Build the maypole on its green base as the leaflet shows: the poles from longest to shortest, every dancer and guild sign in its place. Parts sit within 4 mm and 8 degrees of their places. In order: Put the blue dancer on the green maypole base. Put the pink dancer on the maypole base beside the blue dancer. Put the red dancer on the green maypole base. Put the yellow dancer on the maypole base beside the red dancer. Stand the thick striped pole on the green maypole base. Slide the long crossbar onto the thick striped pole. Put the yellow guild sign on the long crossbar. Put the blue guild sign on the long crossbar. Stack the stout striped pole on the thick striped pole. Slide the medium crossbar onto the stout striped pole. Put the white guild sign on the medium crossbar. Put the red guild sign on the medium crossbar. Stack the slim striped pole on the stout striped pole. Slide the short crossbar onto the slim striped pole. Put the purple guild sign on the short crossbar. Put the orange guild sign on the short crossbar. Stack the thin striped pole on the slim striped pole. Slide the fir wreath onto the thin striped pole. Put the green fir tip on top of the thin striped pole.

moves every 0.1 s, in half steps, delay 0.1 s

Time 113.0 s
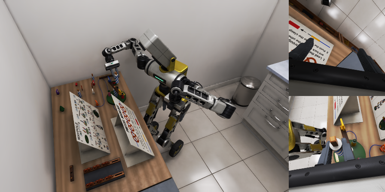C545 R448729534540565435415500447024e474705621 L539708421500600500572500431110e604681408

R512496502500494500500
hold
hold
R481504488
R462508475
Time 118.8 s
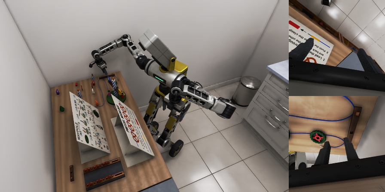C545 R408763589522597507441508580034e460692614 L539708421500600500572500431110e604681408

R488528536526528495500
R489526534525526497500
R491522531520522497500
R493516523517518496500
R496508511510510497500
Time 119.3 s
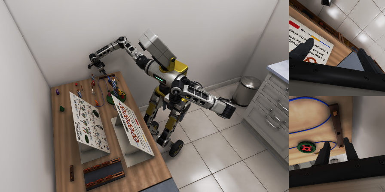C545 R405770598530593521461492592034e453695610 L539708421500600500572500431110e604681408

R499502504
hold
hold
R503518503
R506534507500502500500
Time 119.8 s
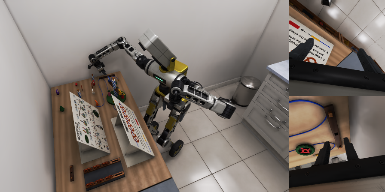C545 R405771599531592523464490593034e451696609 L539708421500600500572500431110e604681408

R509542510
R512540509
R512532507
R509524505
hold
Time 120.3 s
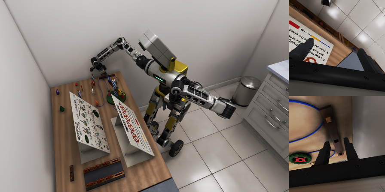C545 R407780601532592523464490593034e451696609 L539708421500600500572500431110e604681408

hold
R500500500
R500500500500500500466
hold
hold
hold
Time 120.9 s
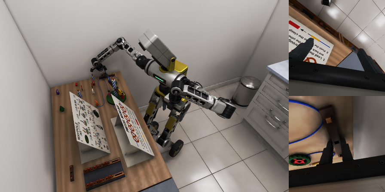C545 R407781602532592522464490593020e450696609 L539708421500600500572500431110e604681408

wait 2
R500474500
R501446496500502500500
R506420483499510502500e526486516
R513410466500518500500e526492516
R520414448500528500500e519494512
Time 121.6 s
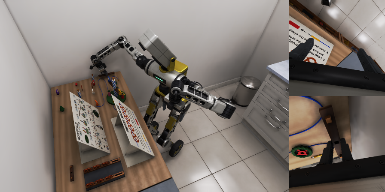C545 R408771600532592521467490594019e454694611 L539708421500600500572500431110e604681408

R524428432499536497500e507492503
R526434424499540497500e504496501
R526436424498540499500
R526436426498540499500e503486499
R526436426498540499500e500472494
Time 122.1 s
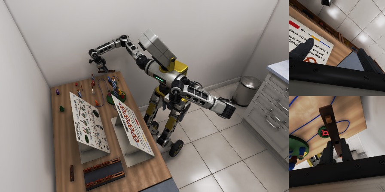C545 R414751583536593510498490599019e457692612 L539708421500600500572500431110e604681408

R524436426498538499500e500458489
R524436426498538499500e500456487
R525438424498540499500e500462487
R525438424498540499500e502464488
R522436425498540499500e500472489
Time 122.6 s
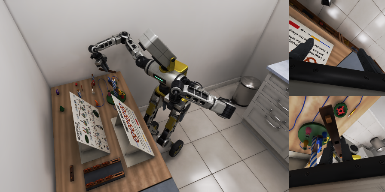C545 R421734563537593496533491594019e457683610 L539708421500600500572500431110e604681408

R522438425498540499500e495482490
R523446421498540499500e493490491
R525458417498540499500e490486486
R527472412498538499500
R527484412497538501500
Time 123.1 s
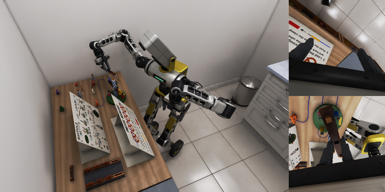C545 R427719543533593482564491576019e456677607 L539708421500600500572500431110e604681408

R523494421497534501500e483492483
R518500436496526499500e483498487
R508502462496516499500e488500491
Re496502499
hold
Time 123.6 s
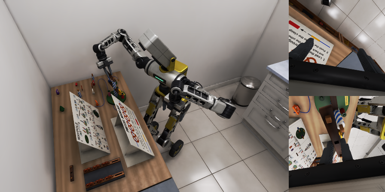C545 R433717525528592473582492557019e452675602 L539708421500600500572500431110e604681408

hold
R500500500
R504502501
R515508512499500502500
R526518521
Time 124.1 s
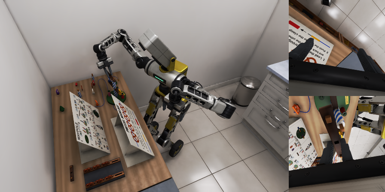C545 R433718525527592473582492556019e452675603 L539708421500600500572500431110e604681408

R525524518499498502500
R514526509
R503520503
R501514503
R500510500
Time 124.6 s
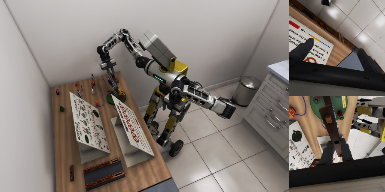C545 R438723528527592472582493557019e457677607 L539708421500600500572500431110e604681408

R500510500
hold
hold
hold
R500508500
R500518500
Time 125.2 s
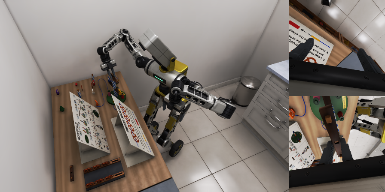C545 R438725528527592472582494557019e457677607 L539708421500600500572500431110e604681408

R500522500
R500520500
R500514500
R500508500500500500515
hold
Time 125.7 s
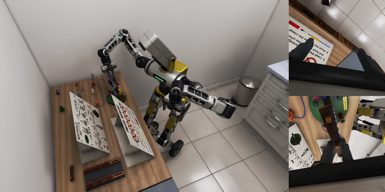C545 R438730528527592472582494557020e456677607 L539708421500600500572500431110e604681408

hold
hold
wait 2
R493476508
R482450514
R462434522501504503500e501496498
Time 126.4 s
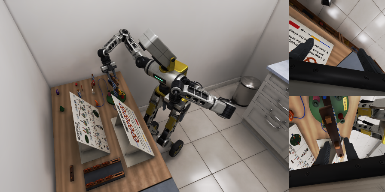C545 R437727529527592472582494557034e457676607 L539708421500600500572500431110e604681408

R443440526505506504497
R422480526511508506500
R408528523514512509500
R412566518515514510500
R423586516515512512500
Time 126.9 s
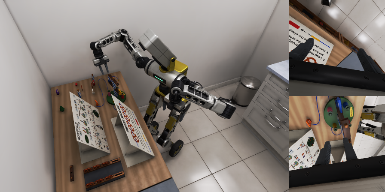C545 R420720535521595477586494551031e453676604 L539708421500600500572500431110e604681408

R430594514515512512500
R430596514515514512500
R430598514515514512500
R430596514515512512500
R435590514514512509500
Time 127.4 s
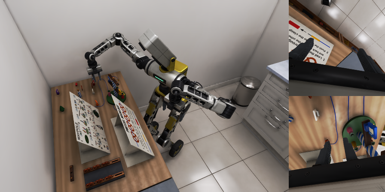C545 R401744539510599488591496540031e444682599 L539708421500600500572500431110e604681408

R440584512514512509500
R446574512511510511500
R452564509509508510500
R466544504506506507500
R485522501
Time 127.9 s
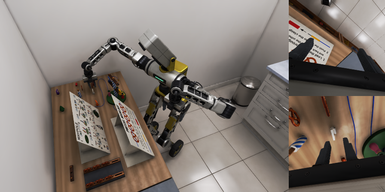C545 R386765542502600499595499531031e435687590 L539708421500600500572500431110e604681408

hold
hold
R502502501
R501518503
R503534503500502500500
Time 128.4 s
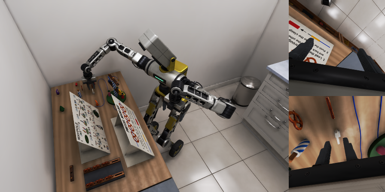C545 R384768543500600500596500530031e434687588 L539708421500600500572500431110e604681408

R503544503
R502544501
R500536500
R498526499
R500514500
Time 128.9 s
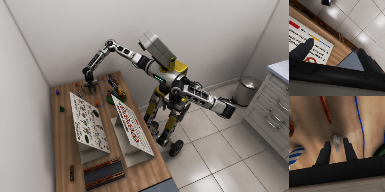C545 R385778543500600500596500529031e432689585 L539708421500600500572500431110e604681408

hold
hold
R500500500500500500469
hold
hold
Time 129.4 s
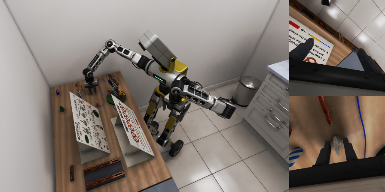C545 R385779543500600500596500529023e432689585 L539708421500600500572500431110e604681408

hold
hold
hold
R500474500
R500446500e515494523
R511420500500498500500
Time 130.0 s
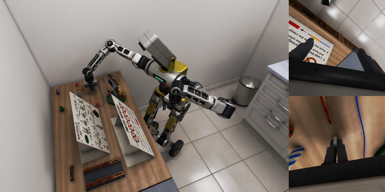C545 R384774543500600500596500529005e433688587 L539708421500600500572500431110e604681408

R524408498500494500500
R540406496500492500500e532478535
R553412496501490498500e534464528
R558412499503488499500
R563412498503486499500
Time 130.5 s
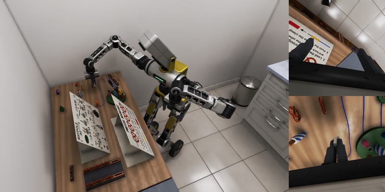C545 R394752542499600500594501535005e440684595 L539708421500600500572500431110e604681408

R563410496501486498500
R563410496501486498500
R563410498501486498500
R565412497501486498500
R572420495501486498500e546462513
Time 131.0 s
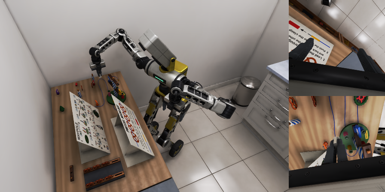C545 R412726541499600500588501548005e453671601 L539708421500600500572500431110e604681408

R579434494501486498500e549462512
R577460493500488500500
R568484496499492497500
R542498497499496497500
hold
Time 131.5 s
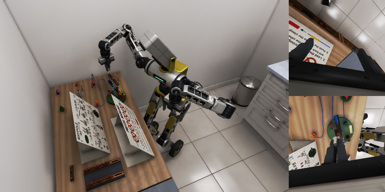C545 R429716540500600500583500556005e462666604 L539708421500600500572500431110e604681408

hold
R500500500
R499502502
R495516507
R489530513501500498500
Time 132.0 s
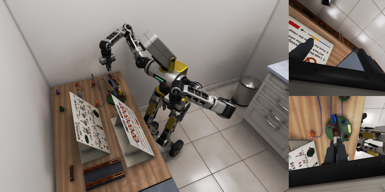C545 R429718541500600500583500556005e463666605 L539708421500600500572500431110e604681408

R489530511
R496522505498500499500
R499516502498500499500
R499514502496500499500
R500514500
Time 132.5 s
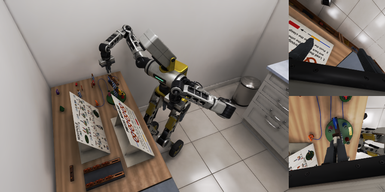C545 R428723542501600499583499556005e462668606 L539708421500600500572500431110e604681408

R501514498498500499500
hold
R500504500
hold
hold
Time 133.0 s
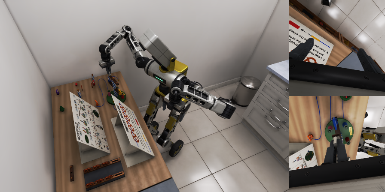C545 R428726542502600498583500556005e462669606 L539708421500600500572500431110e604681408

R500500500501500498515
hold
hold
hold
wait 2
R500474500
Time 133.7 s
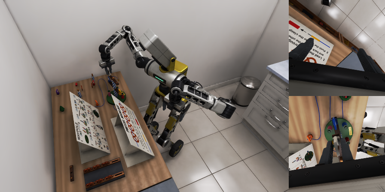C545 R428726542503600498583499556020e462669606 L539708421500600500572500431110e604681408

R497446503
R482430513499504502500
R466434523500510500512
R443468538500518500500
R426512549502524501500
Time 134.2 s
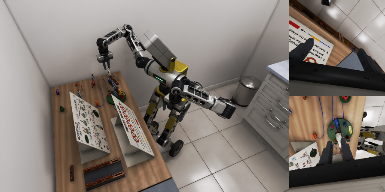C545 R424713545502600498585500553032e464666605 L539708421500600500572500431110e604681408

R423552550502526501500
R432576543502528501500
R440588539502528501500e477530504
R443592538501526503500
R443592536501526503500
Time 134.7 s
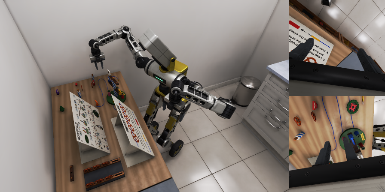C545 R404728558502600498596499529032e458672605 L539708421500600500572500431110e604681408

R443592536502528501500
R443592536502528501500
R443592536503526503500
R443590536503526503500
R444588535502526501500
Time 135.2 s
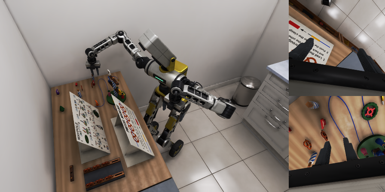C545 R389752567501600499600499505032e449682603 L539708421499600500572500431110e604681408

R453578529502522501500
R464560523501518503500
R480532514
hold
hold
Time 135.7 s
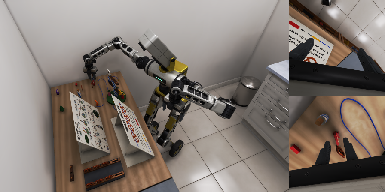C545 R380767574500600500599500489032e443691601 L539708421500600500572500431110e604681408

hold
hold
R500518496
R498536493500498500500
R498546493
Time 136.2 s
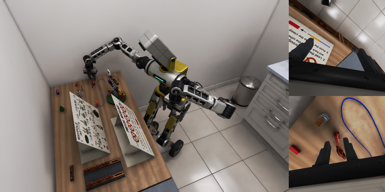C545 R380770573500600500599500490032e443692601 L539708421500600500572500431110e604681408

R499544497
R500536500
R500526500
R500514500
hold
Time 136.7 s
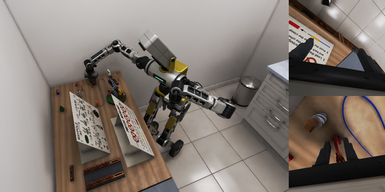C545 R380779572500600500600500490032e441698600 L539708421500600500572500431110e604681408

hold
R500500500500500500468
hold
hold
hold
hold
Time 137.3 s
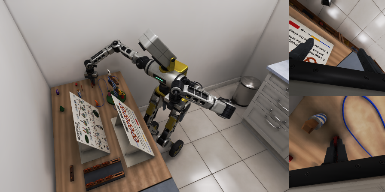C545 R380779573500600500600500490005e441698600 L539708421500600500572500431110e604681408

hold
R500474500
R501446496500498500500
R512422481500496500500
R523416462500492500500
R535426441500486500500e514474508
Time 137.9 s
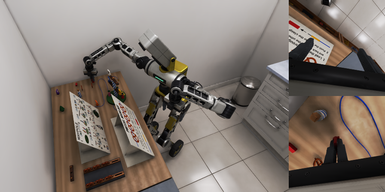C545 R381767570499600500600501492005e443693601 L539708421500600500572500431110e604681408

R545440425498482499500
R551448417499480497500
R551450415501480498500
R550452414501480498500
R549452416501480498500e473576488
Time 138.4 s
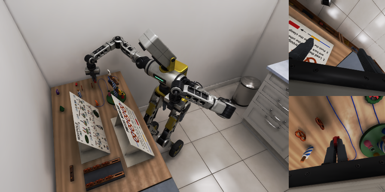C545 R395750547500600501599500511005e443692601 L539708421500600500572500431110e604681408

R544458429498484499500e461626473
R537464441498488499500e459632450
R534466444500488500500e462590441
R536466443500486500500e468526449
R539466446500486500500e475484465
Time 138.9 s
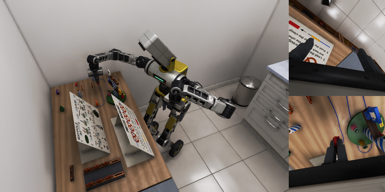C545 R405740532500600500597500523005e435714592 L539708421500600500572500431110e604681408

R544464450500486500500e478470468
R555460450498484499500e481466471
R565458452498482499500e482460474
R576454458498480499500e486454475 Le499500502
R587452467501480498500e486454474 Le501500503
